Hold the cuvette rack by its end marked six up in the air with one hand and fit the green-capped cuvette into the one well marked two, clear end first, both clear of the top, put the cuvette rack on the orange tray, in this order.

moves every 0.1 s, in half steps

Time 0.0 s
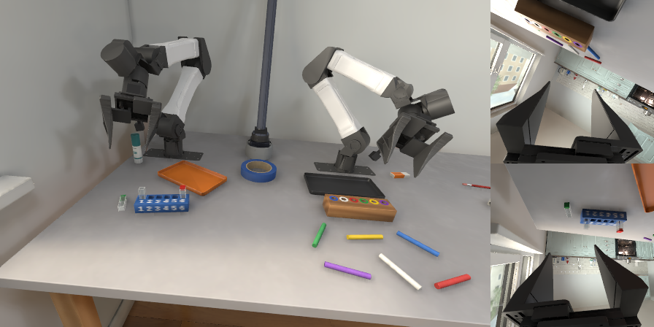C526 R435562383515564424593518533075 L600564379462536415589539477075

hold
R500496500 L495494490502506498500
R500492498 L485486475504514494500
R500482496502500498500 L469476450509528488500
R498470494 L455462419511542481500
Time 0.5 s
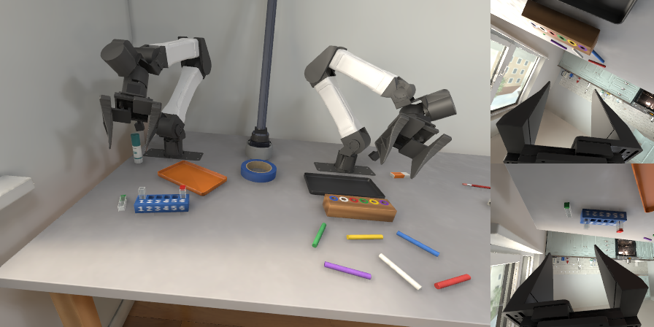C526 R435562383515564424593517533075 L596564378455539420586541471075

R499458490504502498500 L442458396509548475500
R499450490504502498500 L431466384508548470500
R496452492506502496500 L420482389508542470500
R496458494510502495500 L412496399506538472500
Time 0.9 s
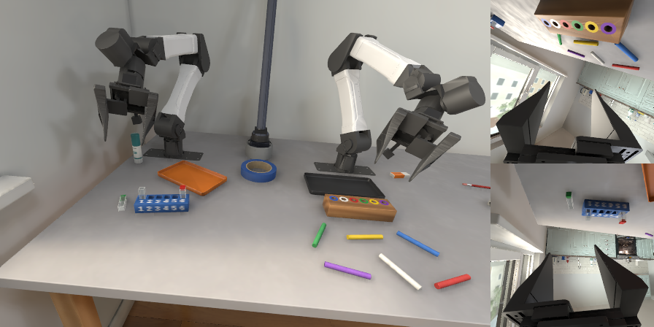C526 R434555380515564425593517533075 L582558362436548441576534445075

R494466492514504493500 L405502408504534472500
R493476486519504491497 L399502414499532474500
R493492482521504489500 L388502423497530476500
R491510483521504489492 L380504431495528478500
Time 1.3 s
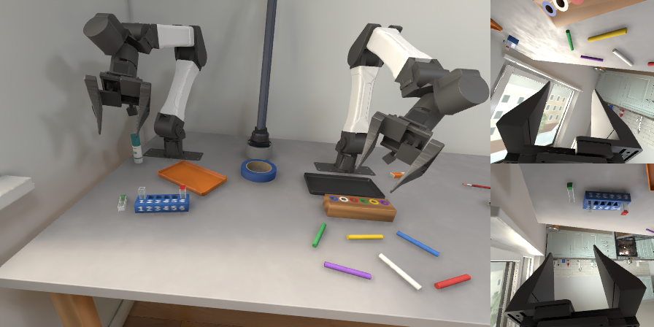C526 R433551377516568428594513533072 L567558353431556455567528432075

R493526488519504489500 L371506440495528480500
R493534490515504491494 L365510448493526480500
R495536490510504493500 L362514458493524482500
R495538488506504492494 L358516468491522483500
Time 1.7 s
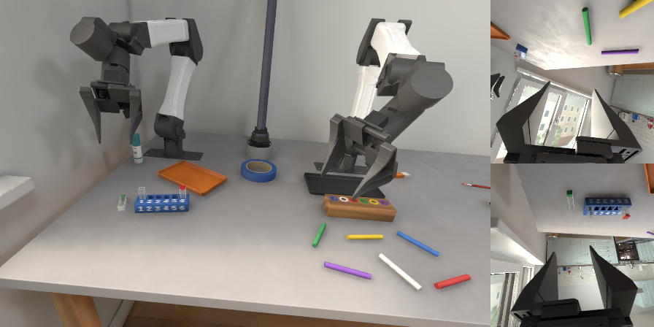C526 R432556376518573434594507533059 L547560348429562468555522420075

R497542486504504494500 L357520480491522485500
R497548488504504494494 L358520488489520487500
R499550490 L360522496489520487500
R499548488502502496493 L364522502487520489500
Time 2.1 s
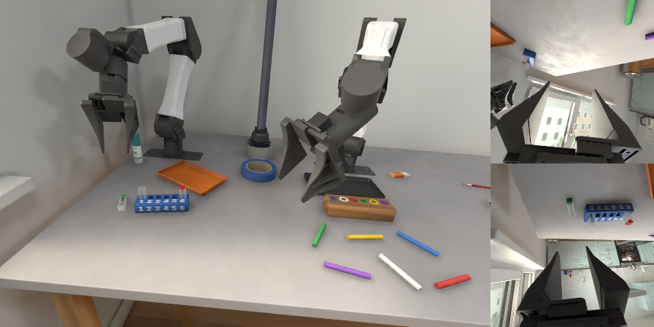C526 R431561375518575437595504532047 L525564349429566477544517412075

R499546488 L361524508487520489500
R499548486500502496497 L361526514486520491500
R499548488 L362530524486520491500
R499548490500502498500 L366532534486520491500
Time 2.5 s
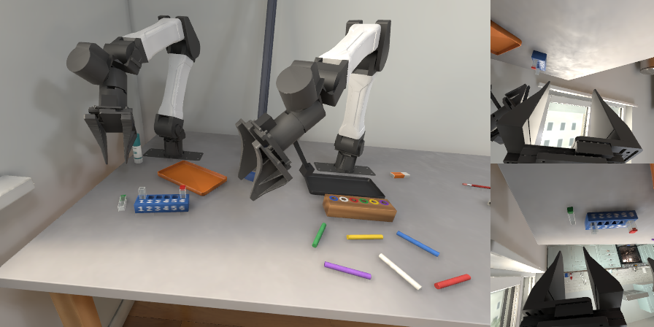C526 R431569374519576438595502531037 L502568354430569484531510405075

R498546492500502498500 L369532545488520493500
R500546492500502498500 L371532553488520493500
R500546492500502498500 L377530557488518495500
R500544494500502498500 L387530558488516495500
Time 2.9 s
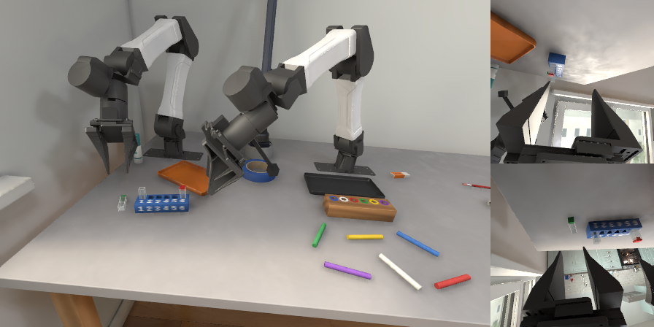C526 R431574374519577439595501531037 L486572363430571490520505402075

R500538496500502498500 L407528549488512495500
R500530494 L430522534490508497500
L453514513
L472508500
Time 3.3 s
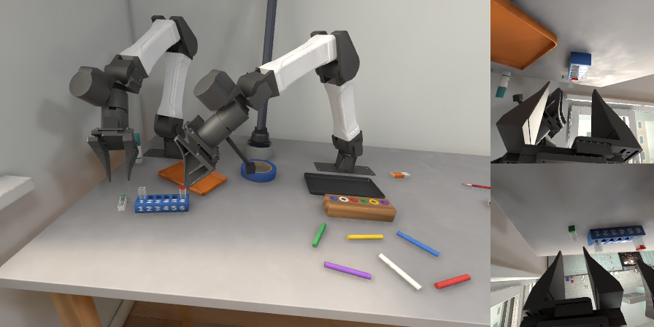C526 R431579374520577439595500531037 L475575372431572493512502401075

hold
R500508498
hold
R504514500 L489508485500498502500
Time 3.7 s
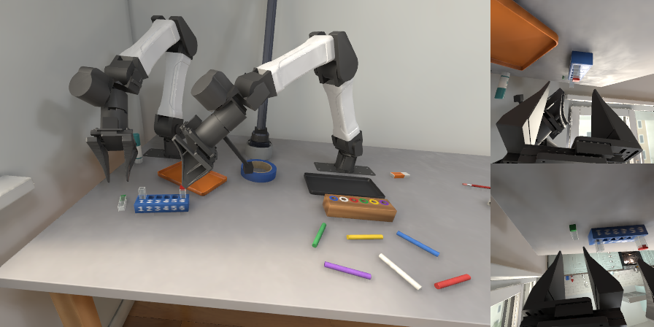C526 R431579373519576438595501531037 L474575372432573492512501401075

R508522498502500496500 L487514483504498502500
R514534499504500494500 L485530479508496502500
R518546497 L486546471514492501500
R520550495504500494500 L488560467516490501500
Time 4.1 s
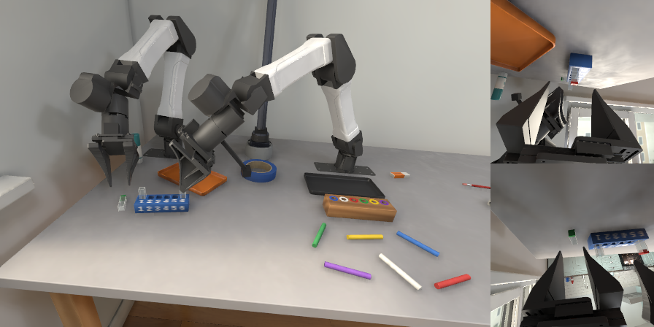C526 R433583373521577440595498532037 L473580369432573493514504401075

R517552491502500494500 L488568467514490501500
R507546486500502498500 L493572480514492499500
R501540486 L498578496512496497500
R499532486498504502500 L500568506510498497500
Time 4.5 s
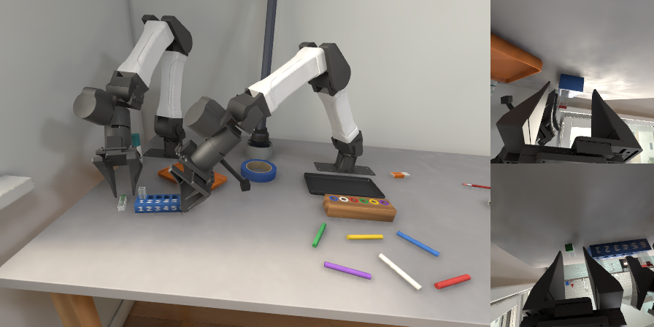C526 R434589372522578442595496532037 L473588367435575495517509402075

R499524488 L498554506
L500542506
R498512494
R498510498500502502500
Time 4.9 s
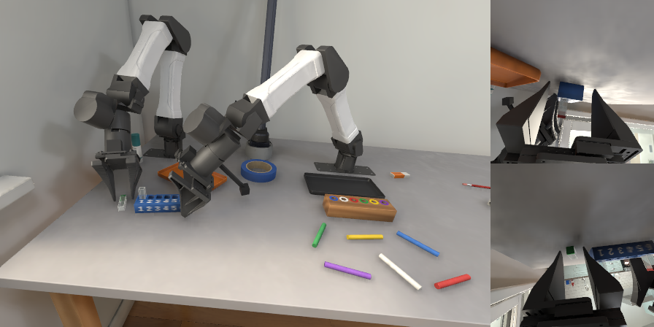C526 R434590371521577440595498531037 L473591368435576496518510402075

hold
R500512502
hold
R502512504502502500472 L500528504504500498460
L500528504504500498460
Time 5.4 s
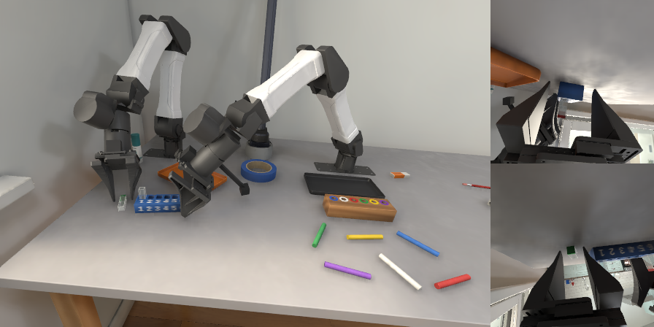C526 R433590371521577440595498531036 L473591368435576496518510402075

L500528504504500498460
L500528504504500498460
R502510504 L502528504504500498490
L502528504504500498490
R502510504502500500497 L502528504504500498490
R500492502502500502505 L498506502502502500500
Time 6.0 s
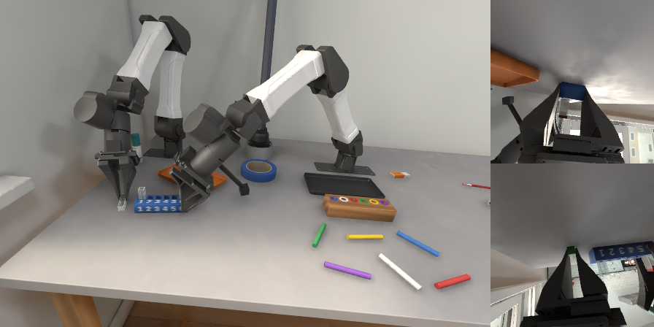C526 R433590370521577440595498531012 L473591367435575495518509402040

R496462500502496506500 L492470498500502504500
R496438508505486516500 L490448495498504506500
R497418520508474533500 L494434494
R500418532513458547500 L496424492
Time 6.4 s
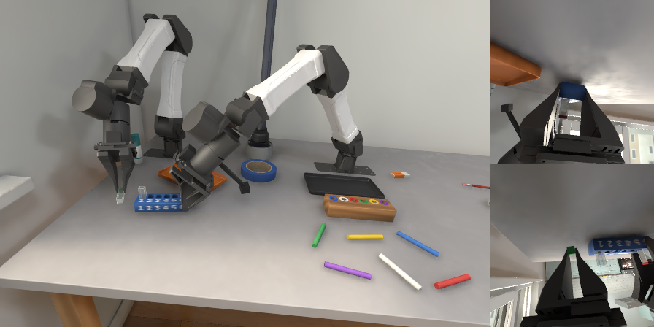C526 R433583370519578441593504536012 L473589367435576496518510402040

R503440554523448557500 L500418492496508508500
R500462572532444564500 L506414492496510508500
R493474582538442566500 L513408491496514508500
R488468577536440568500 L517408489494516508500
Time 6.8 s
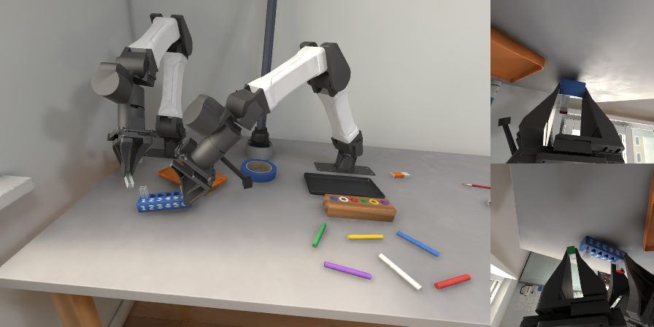C526 R436576378510589455574523563012 L475583367436577499514510401041

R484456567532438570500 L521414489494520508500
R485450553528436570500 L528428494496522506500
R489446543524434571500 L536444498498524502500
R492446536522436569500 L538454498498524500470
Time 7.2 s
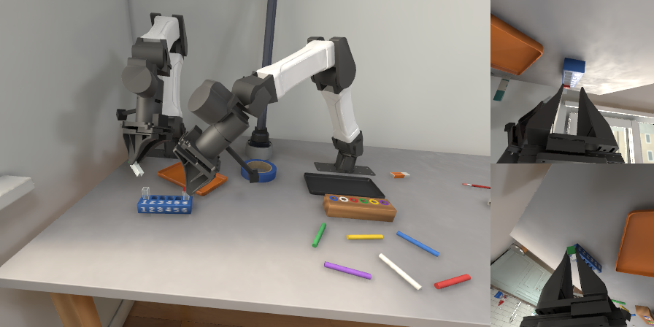C526 R437571383498594465546532583012 L478578366435576502506509401030

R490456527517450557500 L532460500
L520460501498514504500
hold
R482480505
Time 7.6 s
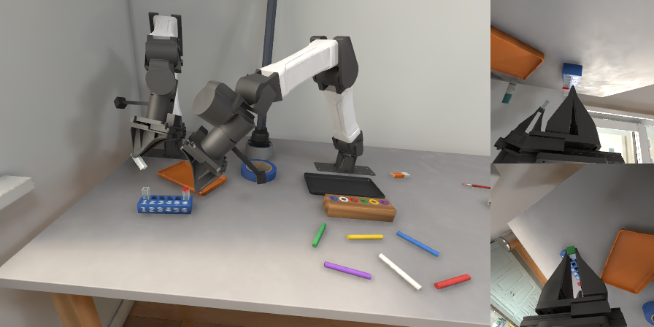C526 R437568386486594470526533591012 L481578366437577507501509400000

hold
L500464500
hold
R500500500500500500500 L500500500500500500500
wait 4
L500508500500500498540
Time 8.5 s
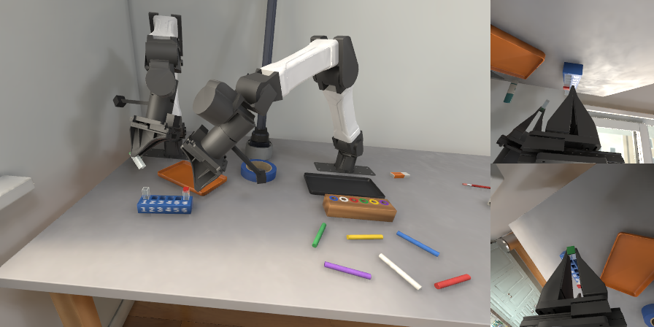C526 R436568386485594471525532591012 L481578366437577507500509400000

L500518502502498498540
L498530502502496496540
L492540502502494496540
L484550501504490498529
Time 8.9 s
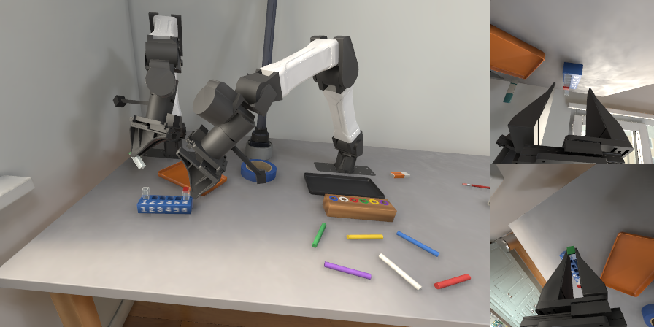C526 R436568386485594471525532591012 L481578366437577507500509400068

L476560499504486498500
L468566500504484500500
L464566502504484502500
L466564502502486502500
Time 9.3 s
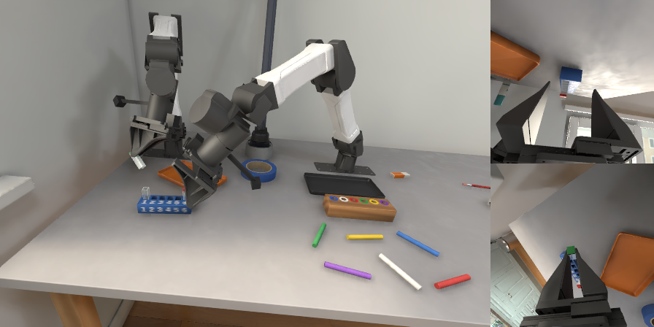C526 R436568386485594471525532591012 L478583366436576504506511401075

L472560500
L480556497
L486552497500494500500
L492546500
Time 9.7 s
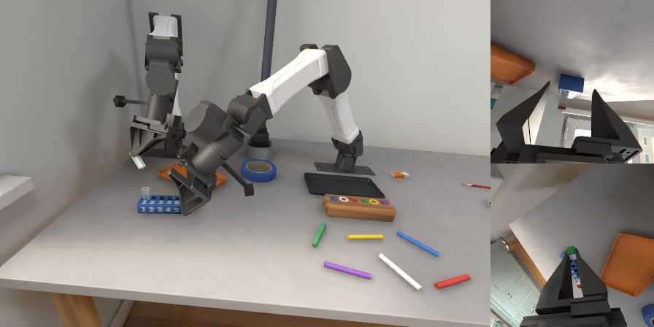C526 R436568386485594471525532591012 L474588366434575502509511401075

L494540502
hold
L496530504
hold
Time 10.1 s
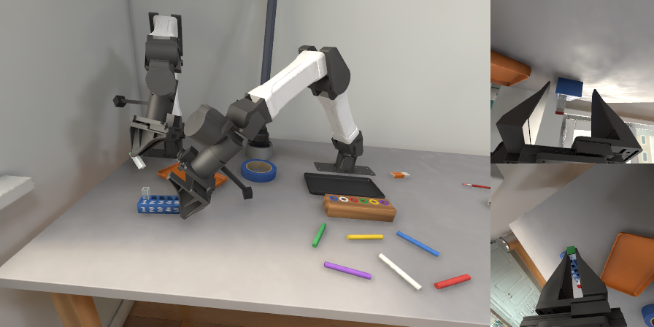C526 R436568386485594471525532591012 L474590365434575501510510401075

hold
L500530506502498496460
L500530506502498496460
L500530508502500496460
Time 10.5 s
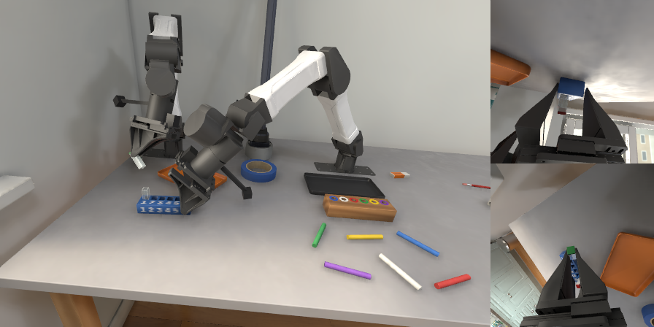C526 R436568386485594471525532591012 L474589365433575501510510401040

L502530506502500496460
L502530506502500496490
L502530506502500496490
R502498500500498502500 L502524506502500496490
R508492496501490510500 L502492500500500500500
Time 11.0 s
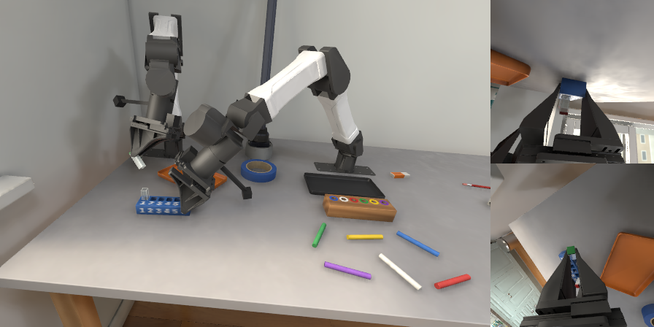C526 R436568386485594471525532591012 L473589365433575501510510401040

R518482495505480520500 L504456494498502504500
R531466490506464536500 L508432492498504506500
R537448482507452550500 L512412493498508504500
R537432476507444560500 L520398495496512504500
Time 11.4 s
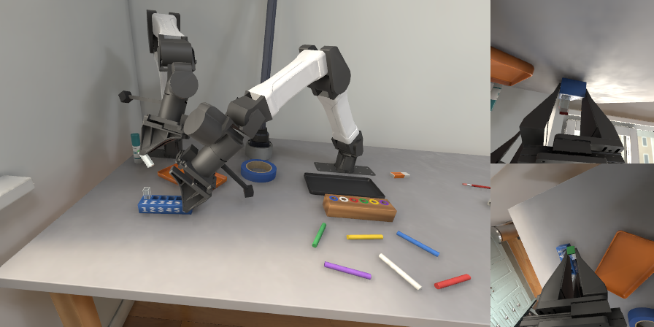C526 R443565385479593469504532595012 L475588365435576503509511401040

R534422474506440566500 L526390494496518506500
R531422476506438570500 L536390494494524508500
R535422478506436572500 L548400497494530508500
R543424478506434574500 L554412503496534508500
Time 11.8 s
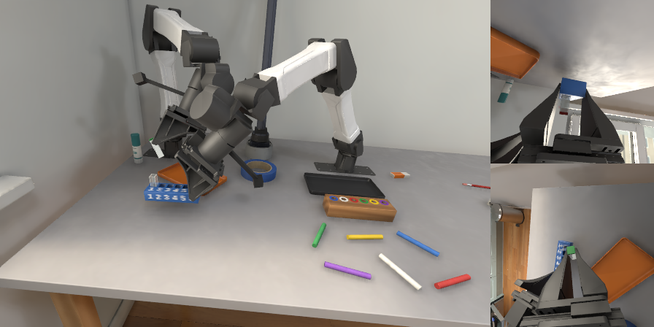C526 R451556381464585462466526590012 L481579364436576507501510400040

R553426477504434574500 L558420509498536508500
R563430478500434576500 L553422513497538510500
R571436478496434574500 L549422515497538512500
R579440481494432574500 L547416517497538516500
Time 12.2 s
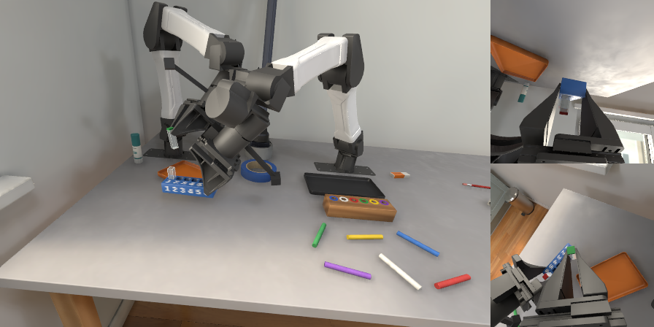C526 R462549379454573449433509573012 L490574365438577517487511401040

R587444485490434574500 L545410517497536520500
R593448487488436569500 L543408519497534520500
R595454491486440563500 L539410518497532522500
R578462495487452553500 L531418518497526520500
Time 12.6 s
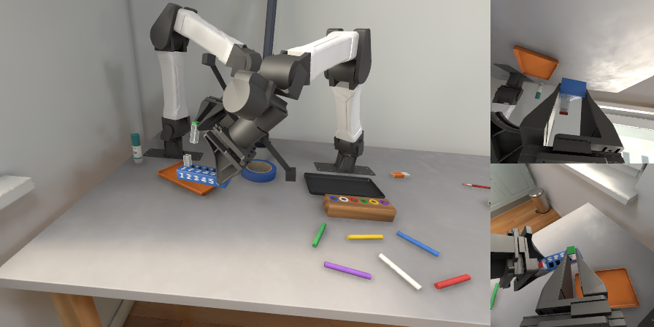C526 R476544379454557432414489549012 L497568366438574525474511404040

R560466495488464539500 L521430517497522518500
R538472496488478527500
hold
hold
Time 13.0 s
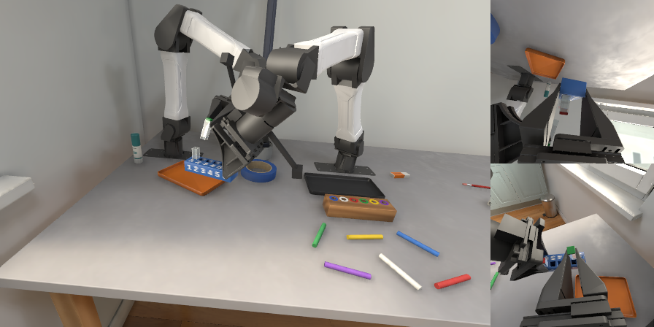C526 R481542379456549425411480540012 L499565368439573530467511406040

hold
R500504492502498500500
R493522490506502492500
R489536483507502488500
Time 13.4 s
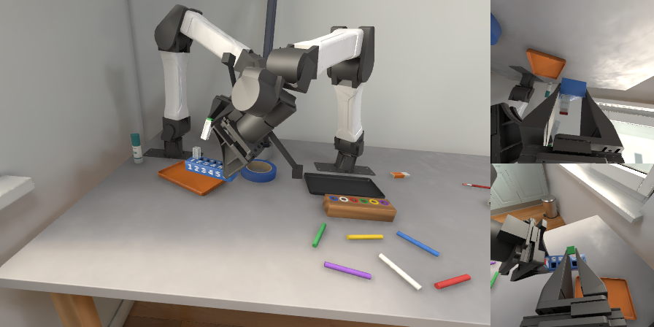C526 R481543378455549425411479540012 L499565368439573531467511406040

R487548481509500486500
R491560485509500490500
R501564490506498494500
R506558496
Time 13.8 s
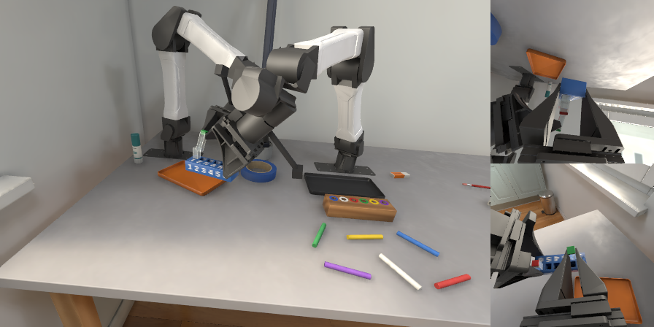C526 R478550376456552427411481540012 L499565368439573531467511406040

R506548498
R504536498504498498500
hold
R502518500
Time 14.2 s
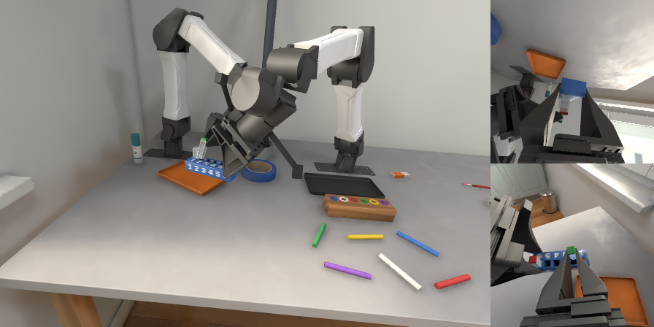C526 R479553376457553427410482540012 L499565368439573531467511406040

hold
hold
hold
R502512504500498502500
R506510508494496504500
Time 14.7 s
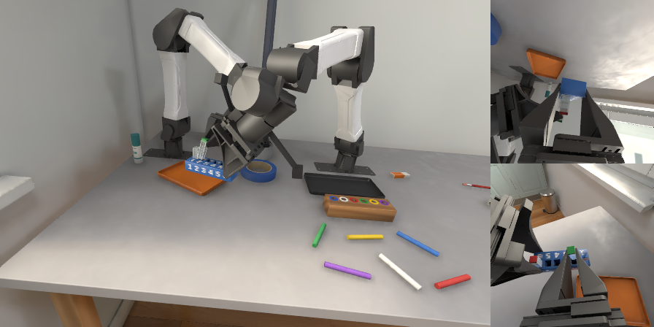C526 R479554376458553426410482539012 L499565368439573531467511406040

R508508508492496506500
R508504506494498506500
R512508507498500502500
R514512509502502500500
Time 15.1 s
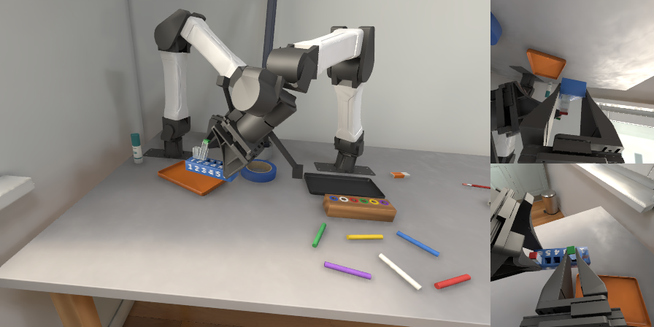C526 R480555377458551425410482538012 L500565368439573531467512406040

R519514511504502498500
R521516511
R512522507
R502526502506502496500
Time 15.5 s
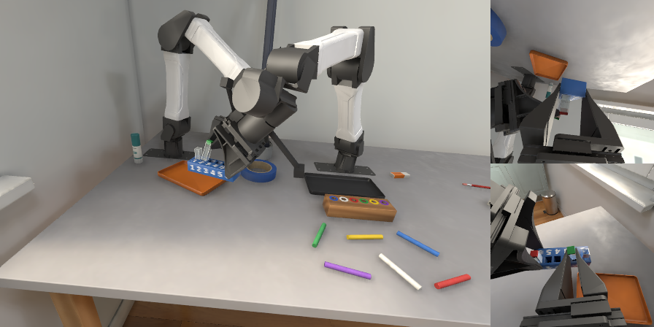C526 R482555378457550425410481539012 L501566369440573532467513407040

R498528500
R498526500506502498500
R500526502506502498500
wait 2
R506516508508504496500
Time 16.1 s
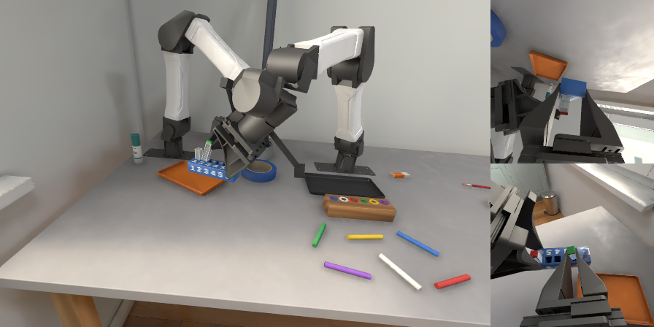C526 R482555378457550425410481539012 L501566369440574531467513407040

R511510515508506492500
R513510519
R511512519509504488500
R505514512507502484500
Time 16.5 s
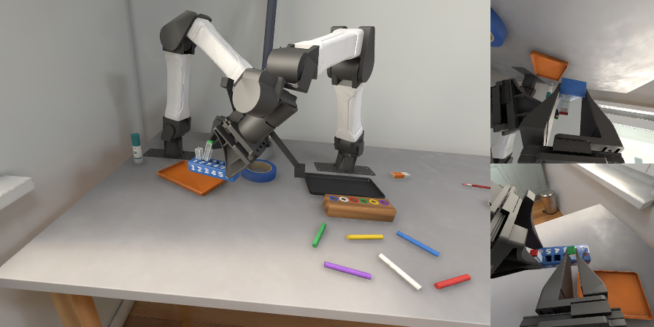C526 R482555379456551426410482541012 L501566369440574532467514407040

R500516504509502478500
R498514500509502478500
hold
hold
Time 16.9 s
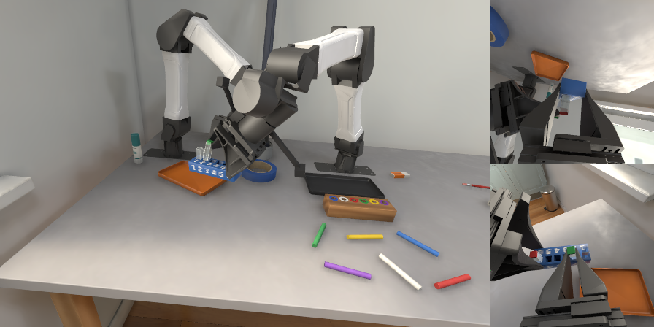C526 R481556379459555428410487542012 L501566370441574532467514407040

hold
R500510502507500490500
R500506500507502486500
R502506500509502476500
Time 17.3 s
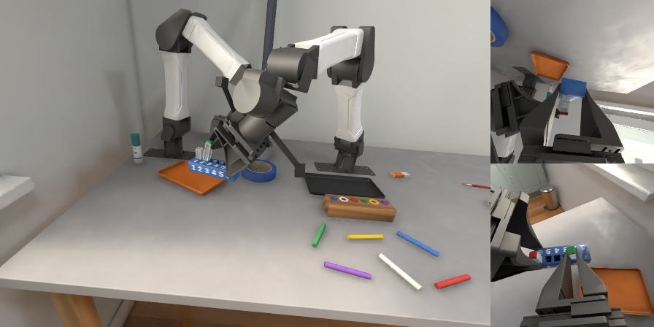C526 R481556379459557428410488542012 L501566370441574532467514407040

R504508500514500469500
R504510500516500463500
R504512500516498461500
R504522500516496463500
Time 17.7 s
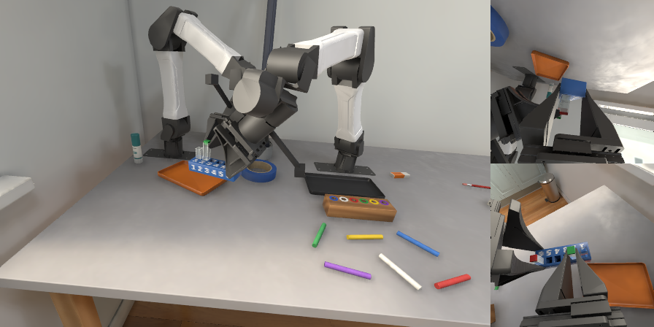C526 R480556379467566432410499543012 L501566370440573533467514407040

R506530498514494469500
R506538498513494477500
R508540498511494483500
R508536498509496486500
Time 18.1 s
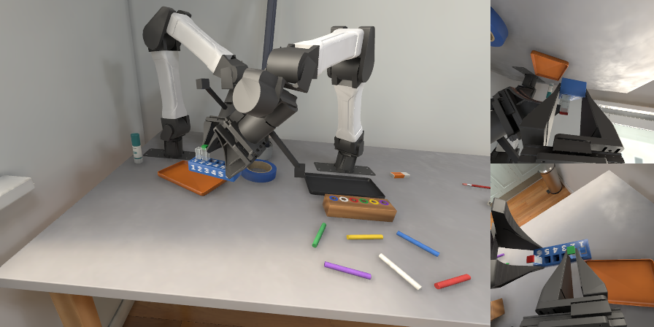C526 R480559378474571434409506542012 L501566369441574532467514407040

R506534500
hold
R504528504509498490500
hold
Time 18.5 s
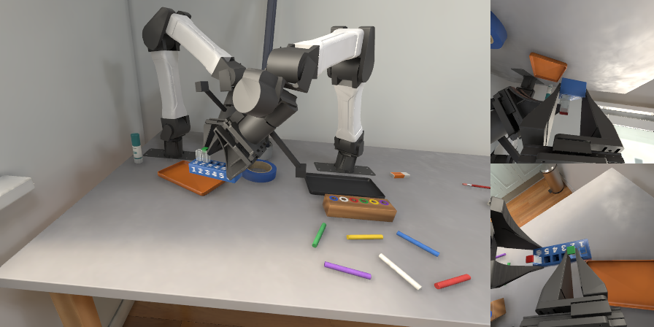C526 R480560377476570433409508541012 L501566369441575531467513406040

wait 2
R504528508
R504532508
R504534508
R504536506
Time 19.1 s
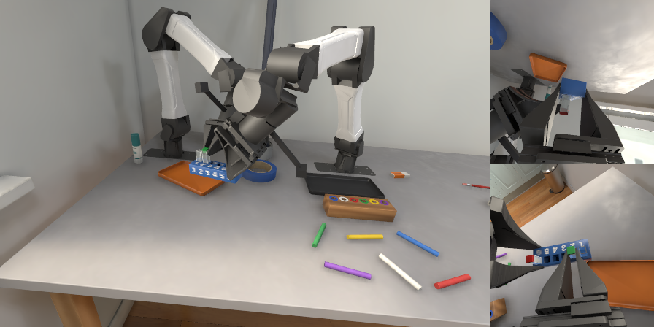C526 R480561377477570433409509541012 L502566368442575531467513406040

hold
hold
R502532508
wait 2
R504534508514500499500
R506536508514500501500
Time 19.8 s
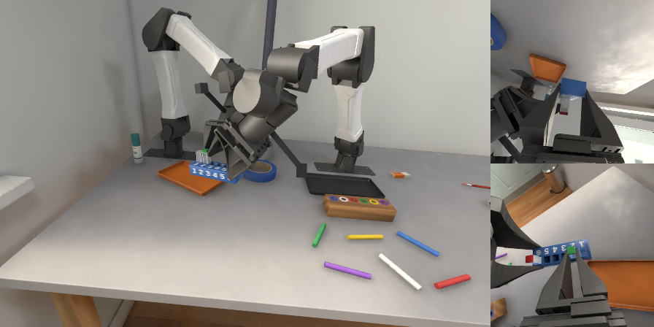C526 R481561377477570433409510541012 L502566368442576530467513406040

R508538508516500503500
R510540509516500503500
R510536509
R507538510
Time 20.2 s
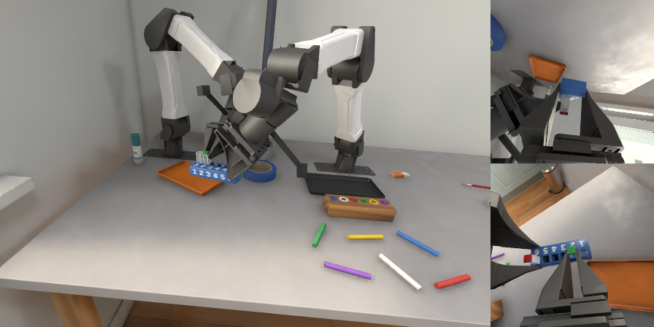C526 R481562377475570433409508541012 L502566368442576530468512406040

R507538510
hold
hold
R504520506508500498510
